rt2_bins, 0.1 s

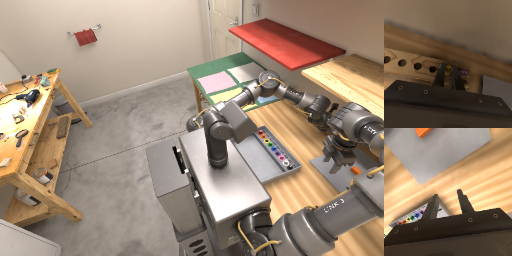R 475 -90 147, 0 0 -100, -34 -94 0, 44. L 752 117 37, 72 4 -70, 6 -100 0, 15. Base. Camera -78 -355 860, 13 71 -70, 93 -33 -16

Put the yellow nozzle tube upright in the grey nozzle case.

0 128 128 128 128 128 128 154 128 128 131 128 128 128 232 128 128 128
